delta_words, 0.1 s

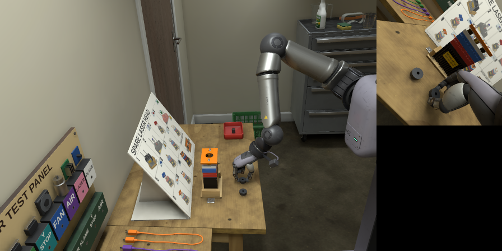R 125 719 849, 0 100 0, -99 0 12, 10, tips 13 23 104, 13 55 106, 5 37 57, -9 34 51. Base. Camera 734, -5 49 87, 100 10 0

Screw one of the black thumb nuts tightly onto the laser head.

R right 0 close 10t501512497i502487496m500500497r500500498 B500500500
